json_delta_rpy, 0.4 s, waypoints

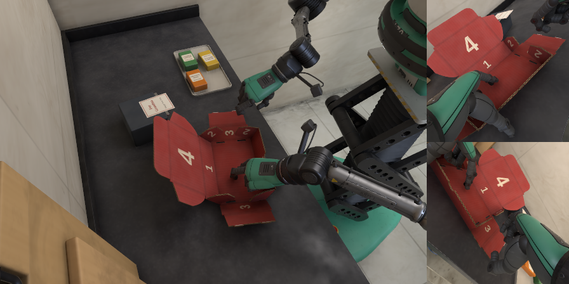R 433 -47 61, 22 -16 -96, 92 37 15, 28, tips 16 17 107, 16 76 107, 6 44 75, -10 40 66, -22 39 60. L 450 152 19, -8 -23 -97, -93 36 -1, 96, tips 15 12 123, 24 -105 124, 6 -107 125, -10 -40 66, -21 -39 60. Base. Camera 632 571 743, -9 -61 -79, -99 15 0

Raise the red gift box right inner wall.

{"right": {"position": {"x": 20.5, "y": -27.1, "z": -40.7}, "rotation": {"roll": 11.7, "pitch": 5.6, "yaw": 3.3}, "thumb": {"thumb_x": -0.1, "thumb_y": 0.0, "thumb_z": 0.0}, "index": {"index_x": -0.2, "index_y": 0.1, "index_z": 0.0}, "middle": {"middle_x": 0.0, "middle_y": 0.0, "middle_z": 0.1}, "ring": {"ring_x": 0.0, "ring_y": -0.1, "ring_z": 0.2}, "little": {"little_x": 0.2, "little_y": 0.0, "little_z": 0.1}}, "left": {"position": {"x": -4.4, "y": 1.2, "z": -12.7}, "rotation": {"roll": 0.8, "pitch": 3.4, "yaw": -0.1}, "thumb": {"thumb_x": 0.0, "thumb_y": 0.7, "thumb_z": -0.1}, "index": {"index_x": 0.1, "index_y": -0.8, "index_z": 0.0}, "middle": {"middle_x": -2.2, "middle_y": 3.8, "middle_z": 2.2}, "ring": {"ring_x": 0.3, "ring_y": 0.1, "ring_z": -0.3}, "little": {"little_x": 0.4, "little_y": 0.0, "little_z": 0.0}}, "base": {"forward": -0.3, "left": 0.5, "turn_left": 0.0}}
